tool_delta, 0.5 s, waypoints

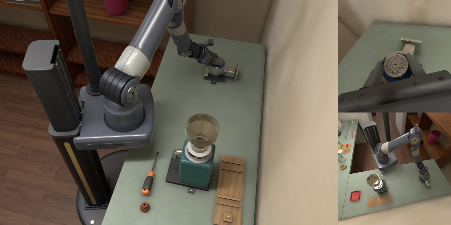R 250 1061 1166, 77 58 28, 35 -1 -94, 55. Base. Camera 1164, 1 79 61, 100 -1 0

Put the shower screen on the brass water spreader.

R497500501500500500515 B500500500
